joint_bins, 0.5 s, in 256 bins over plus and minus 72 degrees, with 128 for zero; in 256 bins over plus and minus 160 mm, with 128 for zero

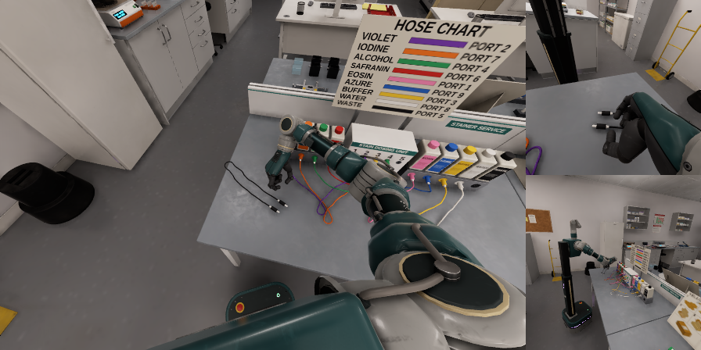R joints 46 35 -52 67 93 -105 -76, 450 -188 899, -42 -17 -89, -34 94 -2, 12, tips 17 28 107, 17 66 108, 6 43 74, -10 40 66, -22 39 59. Torso joints 806. Base. Head -15 56. Camera 123 -23 1515, 54 -14 -83, -26 -97 0

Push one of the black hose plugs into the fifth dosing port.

130 119 122 118 122 128 116 32 128 128 128 128 128 128 128 128 128 128 128 128 128 128 128 128 128 128 128 128 128
